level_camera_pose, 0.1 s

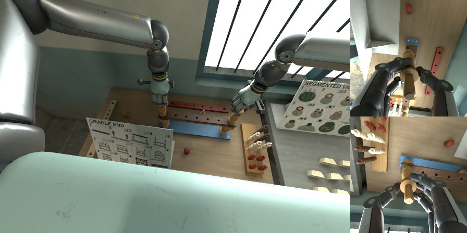R 304 531 341, -3 100 0, -99 -3 -12, 32, tips 0 -26 145, 23 11 146, 0 23 148, -23 8 146. L -63 530 389, -2 100 -7, 13 7 99, 27, tips 0 25 145, 23 -2 143, 0 -20 147, -23 -4 144. Base. Head 8 60. Camera 1542, 0 87 50, 100 0 0
R576633335497600500401497488032t500500500i500500500m500500500r500500500 L484632347498600493513507599027t500500500i500500500m500500500r500500500 B500500500 E500500

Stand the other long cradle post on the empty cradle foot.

R576633335497600499401496488017t500503500m500495499 L484633347498600493513507599026t500503497i500494502m500504499r500499501
